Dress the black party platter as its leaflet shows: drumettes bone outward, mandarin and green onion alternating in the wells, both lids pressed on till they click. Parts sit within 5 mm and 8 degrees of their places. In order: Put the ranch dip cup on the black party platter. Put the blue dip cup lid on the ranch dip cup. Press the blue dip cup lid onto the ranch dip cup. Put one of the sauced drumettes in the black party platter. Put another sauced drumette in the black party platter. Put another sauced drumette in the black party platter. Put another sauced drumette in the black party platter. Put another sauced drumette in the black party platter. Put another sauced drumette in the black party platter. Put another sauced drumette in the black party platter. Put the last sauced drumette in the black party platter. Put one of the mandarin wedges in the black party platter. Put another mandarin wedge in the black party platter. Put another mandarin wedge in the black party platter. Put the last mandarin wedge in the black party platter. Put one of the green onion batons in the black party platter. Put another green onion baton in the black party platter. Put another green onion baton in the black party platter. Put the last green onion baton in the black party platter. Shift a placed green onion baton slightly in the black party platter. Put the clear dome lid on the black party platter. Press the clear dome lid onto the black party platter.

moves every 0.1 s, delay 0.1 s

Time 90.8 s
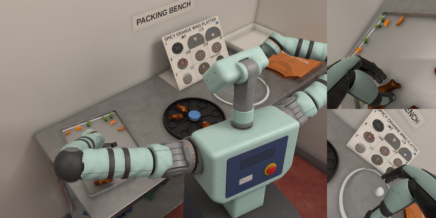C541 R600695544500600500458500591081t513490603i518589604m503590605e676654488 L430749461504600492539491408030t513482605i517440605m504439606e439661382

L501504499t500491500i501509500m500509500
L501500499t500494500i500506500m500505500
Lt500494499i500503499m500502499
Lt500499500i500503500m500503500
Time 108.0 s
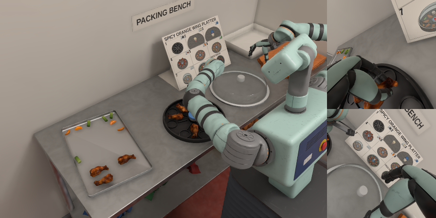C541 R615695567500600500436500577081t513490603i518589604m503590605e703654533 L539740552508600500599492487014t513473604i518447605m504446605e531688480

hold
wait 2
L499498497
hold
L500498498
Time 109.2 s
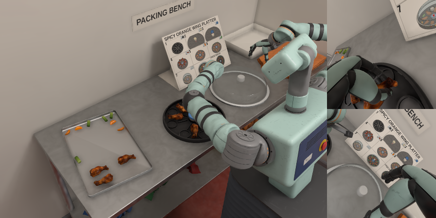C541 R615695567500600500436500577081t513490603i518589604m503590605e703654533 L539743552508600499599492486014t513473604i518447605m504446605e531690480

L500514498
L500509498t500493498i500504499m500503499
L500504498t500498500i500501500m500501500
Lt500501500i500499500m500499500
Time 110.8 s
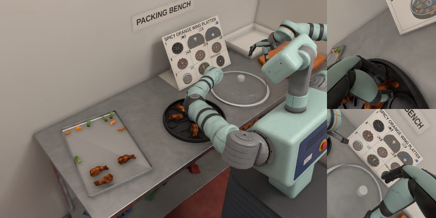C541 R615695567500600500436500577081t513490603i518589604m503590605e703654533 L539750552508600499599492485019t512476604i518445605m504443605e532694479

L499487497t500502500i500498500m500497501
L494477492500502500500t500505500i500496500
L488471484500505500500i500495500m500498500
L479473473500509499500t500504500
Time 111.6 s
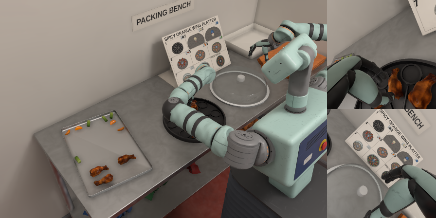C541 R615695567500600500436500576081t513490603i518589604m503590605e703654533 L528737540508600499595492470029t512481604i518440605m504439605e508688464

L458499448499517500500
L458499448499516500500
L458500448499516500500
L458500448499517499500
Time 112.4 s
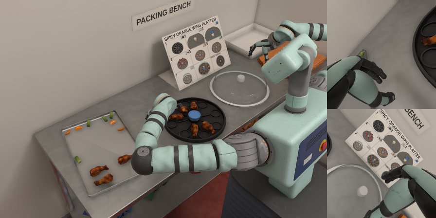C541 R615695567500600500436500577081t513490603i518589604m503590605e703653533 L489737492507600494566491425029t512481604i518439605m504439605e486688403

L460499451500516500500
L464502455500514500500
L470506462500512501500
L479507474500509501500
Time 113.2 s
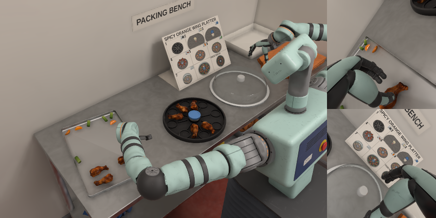C541 R615695567500600500436500577081t513490603i518589604m503590605e703654533 L464740463504600492537491408029t512481604i518439605m504439605e494677377

hold
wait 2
L502499501
hold
hold
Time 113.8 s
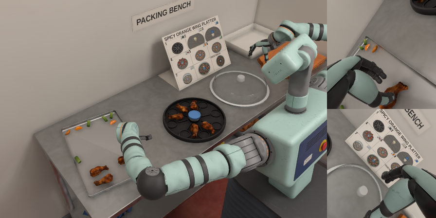C541 R615695567500600500436500577081t513490603i518589604m503590605e703654533 L464740463504600492537491408029t512481604i518439605m504439605e494677377

hold
L501506499
L501514499500501500500
L501518500
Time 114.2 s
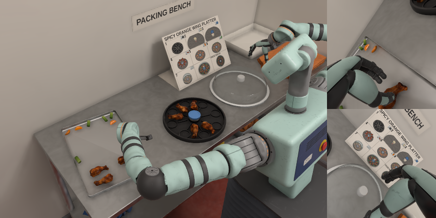C541 R615695567500600500436500577081t513490603i518589604m503590605e703654533 L464741463504600492537491408029t512481604i518439605m504439605e493678378

L501518500
L501514499
L501509499t500498500i500502500m500502500
L501504500t500492500i500507500m500508500
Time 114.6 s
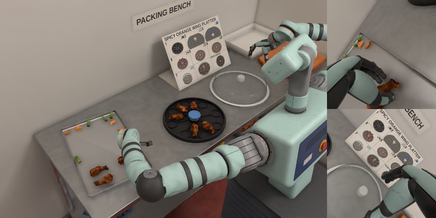C541 R615695567500600500436500577081t513490603i518589604m503590605e703654533 L464749463504600492536491407029t512481604i518439605m504439605e493682379

Lt500489500i500511500m500511500
Lt500494500i500506500m500505500
L501498499t501497499i500501499m500500499
Lt501492497i500502498m500501498
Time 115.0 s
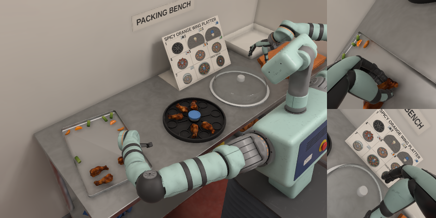C541 R615695567500600500436500577081t513490603i518589604m503590605e703654533 L464751464504600492536491407016t512475605i518446605m503446606e493683379

Lt501489496i499505498m500502498
Lm500503499
Lm500504499
Lt500492498i500506499
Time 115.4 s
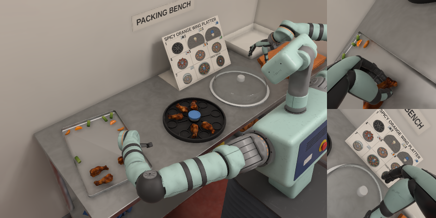C541 R615695567500600500436500577081t513490603i518589604m503590605e703654533 L464751464504600492536491407015t513473603i517446604m503446604e493683379

hold
hold
L501493500
L502486501t501490497i500506498m500504499
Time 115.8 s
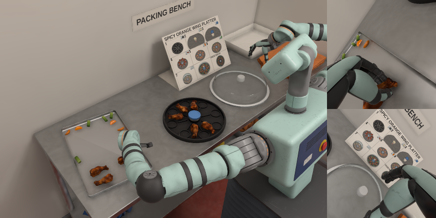C541 R615695567500600500436500577081t513490603i518589604m503590605e703654533 L464751464504600492536491407014t512473604i518447605m503446605e493683379

L509476506
L518469513500499500500
L529471524500497500500
L540478533500496500500
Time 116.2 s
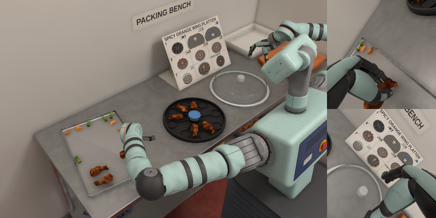C541 R615695567500600500436500577081t513490603i518589604m503590605e703654533 L468742467504600492537491408014t512474604i518447605m503446605e493679379

L547487539500496500500
L550495543500496500500
L551498544501496500500
L552498543501496500500
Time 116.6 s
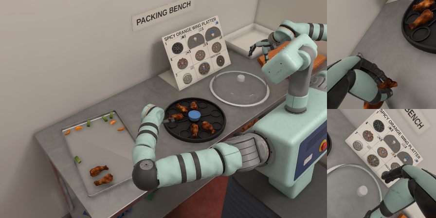C541 R615695567500600500436500577081t513490603i518589604m503590605e703654533 L488736483504600492543491410014t512474604i518447605m503446605e488685392

L553498543501495499500
L553498543500495499500
L552498543500496500500
L552498543501496500500
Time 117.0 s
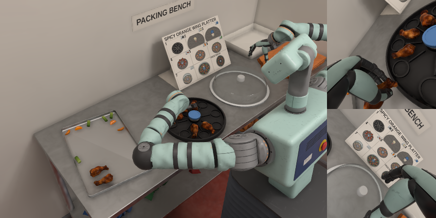C541 R615695567500600500436500577081t513490603i518589604m503590605e703654533 L508736500505600493548491413014t512474604i518447605m503446605e487693418

L552498542501495500500
L552498542501495500500
L552498543501496500500
L550499542501496500500
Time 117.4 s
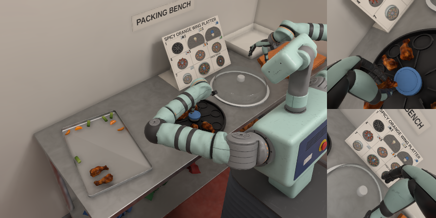C541 R615695567500600500436500577081t513490603i518589604m503590605e703653533 L531736520505600493554491417014t512474604i518447605m503446605e497694448

L545503537501496500500
L539506531501496499500
L527506521
L515505512501499499500
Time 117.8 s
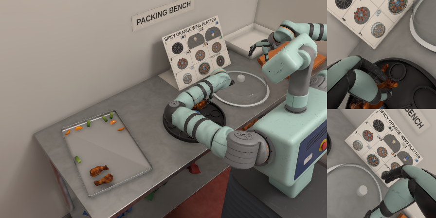C541 R615695567500600500436500577081t513490603i518589604m503590605e703654533 L554738540505600493560491421014t512474604i518447605m503446605e514693469

L506502505
hold
hold
hold
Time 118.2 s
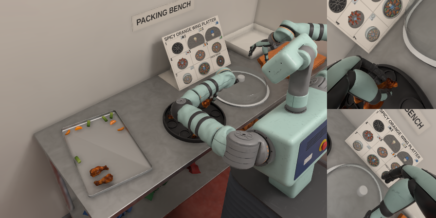C541 R615695567500600500436500577081t513490603i518589604m503590605e703654533 L559739543506600493561491421014t512474604i518447605m503446605e519694472

hold
hold
L499499498
hold
L499498498
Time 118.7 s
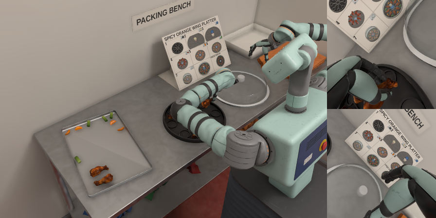C541 R615695567500600500436500577081t513490603i518589604m503590605e703654533 L558740543506600494561491421014t512474604i518447605m503446605e519694472

hold
hold
hold
L501506498500501501500
L501514498500502501500
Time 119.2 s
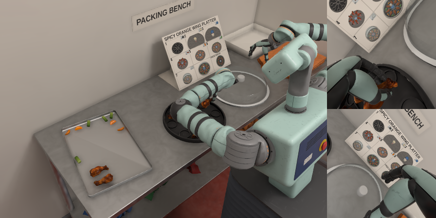C541 R615695567500600500436500577081t513490603i518589604m503590605e703654533 L558740543506600494561491421014t512474604i518447605m503446605e518694472

L500517499500502500500
L500518499
L500514499
L500509498t500492498i500504499
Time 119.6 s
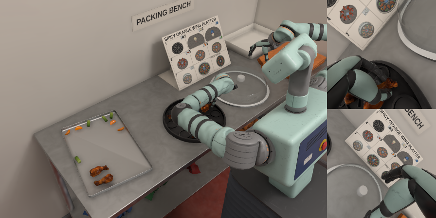C541 R615695567500600500436500577081t513490603i518589604m503590605e703654533 L558748543506600493559491420014t512474604i518447605m503446605e519699471

L500504498t500497500i500501500m500501500
Lt500501500i500499500m500499500
Lt500501500i500499500m500498500
Lt500502500i500498500m500498500
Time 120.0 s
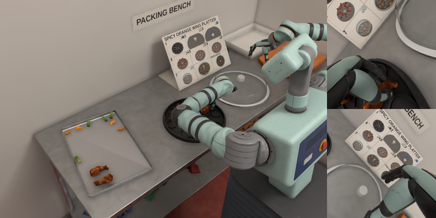C541 R615695567500600500436500577081t513490603i518589604m503590605e703654533 L558750543506600493559491420017t512475604i518446605m503446605e520701471

Lm500498500
hold
Lm500498500
hold
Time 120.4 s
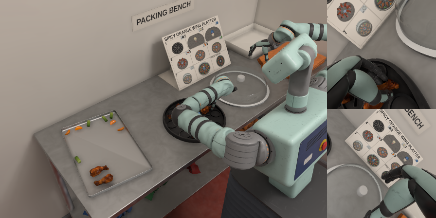C541 R615695567500600500436500577081t513490603i518589604m503590605e703654533 L558750543506600493559491420019t512476604i518445605m503444605e520701471

hold
L500493499
L499486498t500502500i500499500m500497501
L492476492500501500500t501504500i500496500m500496500
L483470485t501505500m500497500
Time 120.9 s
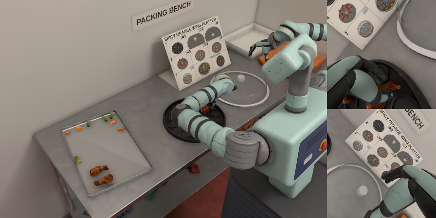C541 R615695567500600500436500577081t513490603i518589604m503590605e703654533 L558748543506600493559491420021t512477604i518445605m503443605e519699471

L471473475500501500500i500496500
L459480467500502500500
L451489461
L447496457499502500500
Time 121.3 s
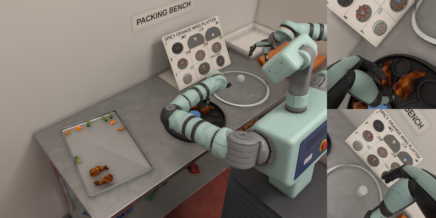C541 R615695567500600500436500576081t513490603i518589604m503590605e703654533 L546737534505600494557492418029t513481604i518440605m503440605e506693461

L446499456499502500500
L446499456499502500500e473503439
L446499456499502500500
L446499456499502500500
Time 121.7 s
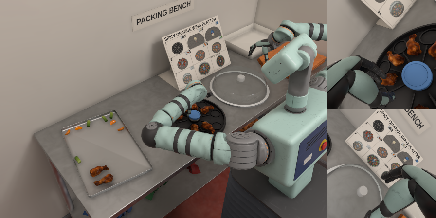C541 R615695567500600500436500576081t513490603i518589604m503590605e703653533 L526736518505600494555492417029t513482604i518440605m503440605e491694436

L446499456499502500500
L446500456499502500500
L446499457500502500500
L447499457500502500500
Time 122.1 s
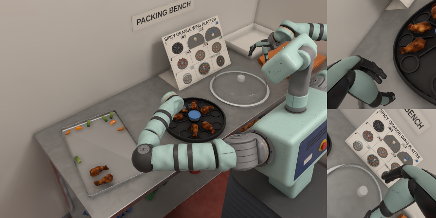C541 R615695567500600500436500577081t513490603i518589604m503590605e703653533 L499737496505600493552491415029t513482604i518440605m503440605e486690408

L447499457500502501500
L447498457500502501500
L447498457499502500500
L447499458499502500500
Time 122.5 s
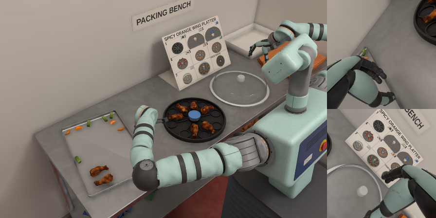C541 R615695567500600500436500577081t513490603i518589604m503590605e703653533 L475736478505600493549492413029t513482604i518440605m503440605e490682387

L447499458500502501500
L448500458500502501500
L453502461
L461506467499502501500
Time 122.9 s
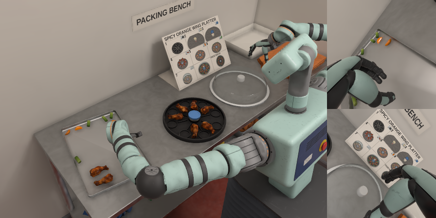C541 R615695567500600500436500577081t513490603i518589604m503590605e703654533 L451737459505600493546492412029t513482604i518440605m503440605e493678378

L472506477
L484506486
L493502493
hold
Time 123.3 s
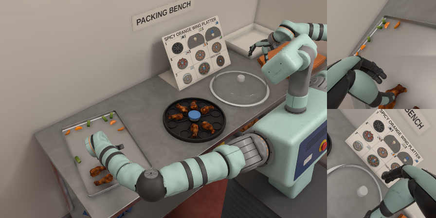C541 R615695567500600500436500577081t513490603i518589604m503590605e703654533 L437740449505600493545491411029t513482604i518440605m503440605e493681378

L502498500500500500500
hold
hold
hold
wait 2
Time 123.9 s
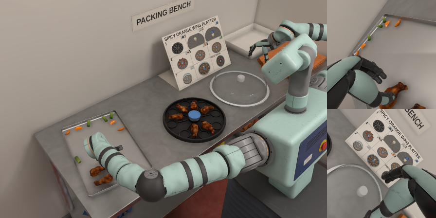C541 R615695567500600500436500577081t513490603i518589604m503590605e703654533 L437740448505600492545491411029t513482604i518440605m503440605e493681378

L502498501
hold
hold
hold
L501507499
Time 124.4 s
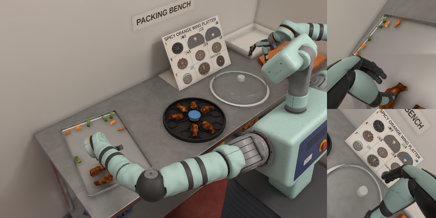C541 R615695567500600500436500577081t513490603i518589604m503590605e703654533 L437740449505600492545491411029t513482604i518440605m503440605e493681378

L501515499
L501518500
L501517500
L501514499
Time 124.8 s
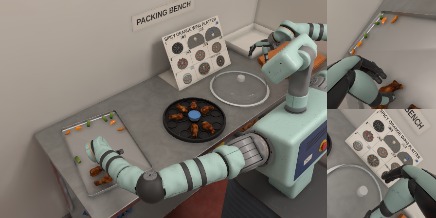C541 R615695567500600500436500577081t513490603i518589604m503590605e703654533 L437746449505600492545491411029t513482604i518440605m503440605e493684379

L501509499t500497500i500502500m500502500
L501504499t500492500i500507500m500508500
Lt500489500i500511500m500511500
Lt500496500i500504500m500503500
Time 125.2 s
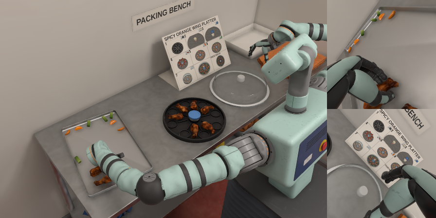C541 R615695567500600500436500577081t513490603i518589604m503590605e703654533 L437751449505600493545491411024t513479604i518442605m503442605e492686379

L501498500t500496499
Lt501491497i499502499m501501499
Lt501489496i499505498m501503498
Lm500504498
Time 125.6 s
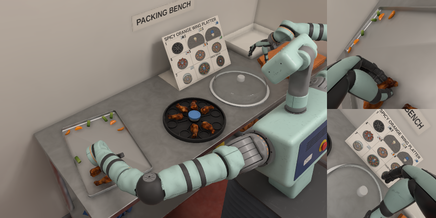C541 R615695567500600500436500577081t513490603i518589604m503590605e703654533 L437751449505600492545491411016t513473604i518445605m504445605e492686379

Li500508498m500506498
Lt500491498i500507498
Lm500505499
L501497499m500504499
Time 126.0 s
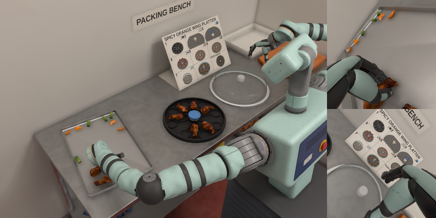C541 R615695567500600500436500577081t513490603i518589604m503590605e703654533 L437751449505600493545491411014t513474604i518447605m504447605e492686379

L501493500
L503487501500501500500
L510477504
L518469509500502500500
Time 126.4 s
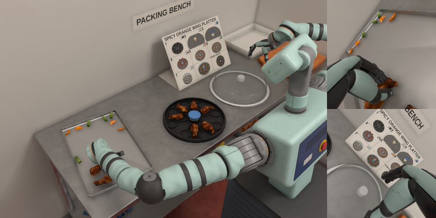C541 R615695567500600500436500577081t513490603i518589604m503590605e703654533 L437748449505600492544491411014t513474604i518447604m503446605e493685379

L531471517500504500500
L543477525500506500500
L552486530500507500500
L557493532501507499500
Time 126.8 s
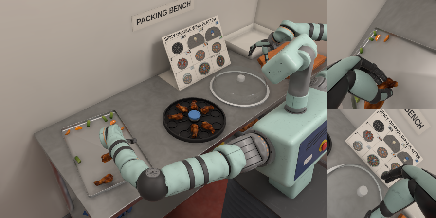C541 R615695567500600500436500577081t513490603i518589604m503590605e703654533 L453737458503600492538491408014t513474604i518447604m503446605e494678377

L558497533501508499500
L558498533500508499500
L559499533500508499500
L559499533500508500500e489515527
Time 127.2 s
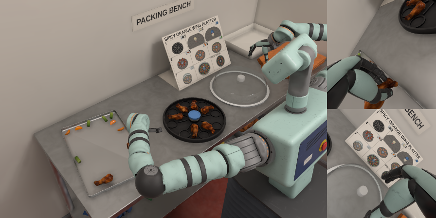C541 R615695567500600500436500577081t513490603i518589604m503590605e703654533 L478736472503600491527491404014t513474604i518447604m503446605e492679380

L558498533501508500500
L558498533501508499500
L558498533500507499500
L558499532500507500500
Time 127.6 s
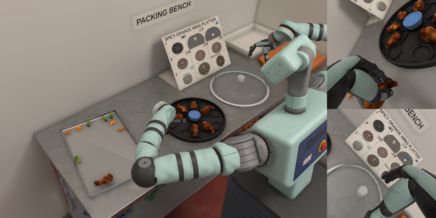C541 R615695567500600500436500577081t513490603i518589604m503590605e703654533 L504736487502600491516491402014t513474604i518447604m503446605e488686394

L557498532501508500500
L557498532501508499500
L558498532500508499500
L558498532500508500500
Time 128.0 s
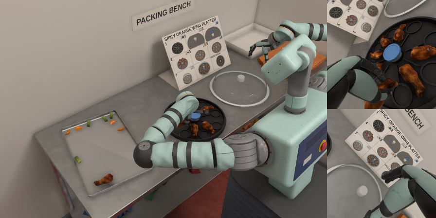C541 R615695567500600500436500577081t513490603i518589604m503590605e703654533 L529736502501600491504491400014t513474604i518447604m503446605e487694418

L557499532501507500500
L556500531501507500500
L551502528501507500500
L543505524501506499500
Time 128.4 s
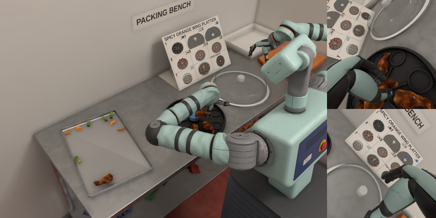C541 R615695567500600500436500577081t513490603i518589604m503590605e703654533 L554737516499600491493491401014t513474604i518447604m503446605e495697445

L529506516501504499500t501489497i500504499e521511523
L516505508501502499500e513510511
L507503502e506506505
Le502503502
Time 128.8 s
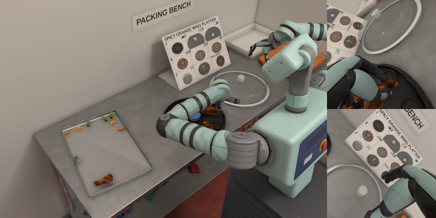C541 R615695567500600500436500577081t513490603i518589604m503590605e703653533 L566739523500600491488491401014t513473604i518447605m503446605e505700457

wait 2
L500498499
hold
L499498498
hold
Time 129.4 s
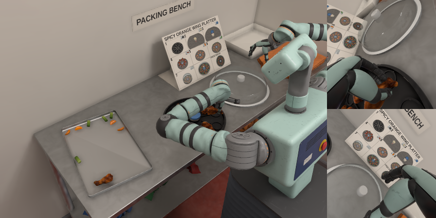C541 R615695567500600500436500577081t513490603i518589604m503590605e703654533 L566740523500600492488492401014t513473604i518447605m503446605e505701457

hold
hold
L500506498500502500500
L500514498500504500500
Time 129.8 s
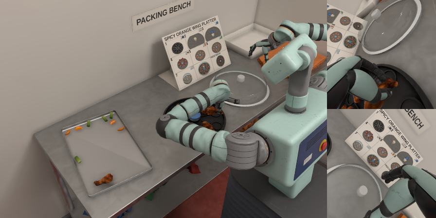C541 R615695567500600500436500577081t513490603i518589604m503590605e703654533 L566740523500600492488492401014t513473604i518447605m503446605e505701457

L500518498500503500500
L499518499500502501500
L500514499
L500509498t500493498i500504499m500503499
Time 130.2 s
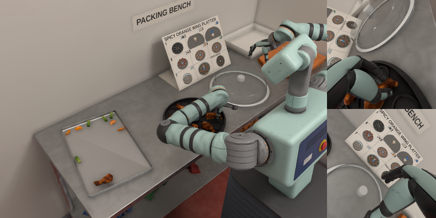C541 R615695567500600500436500577081t513490603i518589604m503590605e703654533 L566748523499600491483491402014t513473604i518447605m503446605e505706456

L500504498t500497500i500501500m500501500
Lt500501500i500499500m500499500
Lt500501500i500499500m500499500
Lt500502500i500498500m500498500
